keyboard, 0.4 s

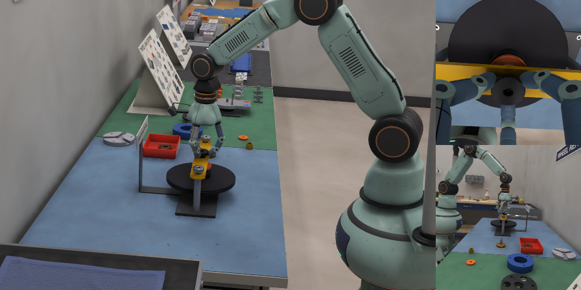R -5 652 1655, -1 100 1, 49 0 87, 31, tips 0 -23 146, 20 11 145, -21 12 145. Base. Camera 1648, 2 36 93, 100 -6 0

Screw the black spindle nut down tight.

> e24 x15 thumb 0 3 -2 index -3 -2 -3 middle 2 -2 -3
